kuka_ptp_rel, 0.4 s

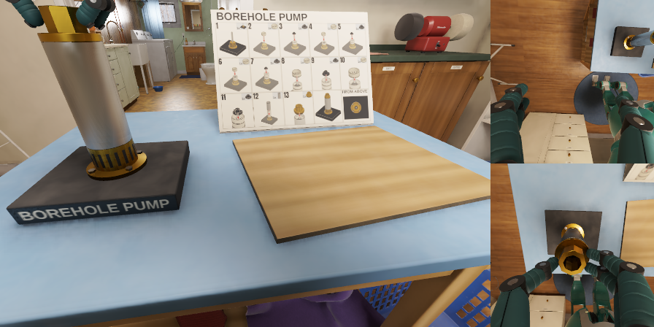R joints 134 14 -87 55 114 -88 154, 496 150 232, 0 1 -100, 9 -100 -1, 39, tips 0 -29 145, 12 29 147, -12 26 146. L joints 34 138 0 68 -47 116 -96, 342 509 492, 0 0 -100, 0 -100 0, 126, tips 0 75 145, 12 -74 147, -12 -74 147. Torso joints 414. Base. Head -8 31. Camera 189 -12 207, 85 -11 -52, -13 -99 0

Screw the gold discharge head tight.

R: PTP_REL {A1 0.35, A2 0.00, A3 0.30, A4 -0.46, A5 0.13, A6 -0.57, A7 -0.23}
R: GRIP(52.3)
R: SET_thumb({thumb_x 0.0, thumb_y -8.0, thumb_z 0.0})
R: SET_index({index_x 0.0, index_y 8.0, index_z 0.0})
R: SET_middle({middle_x 0.0, middle_y 9.2, middle_z 0.7})
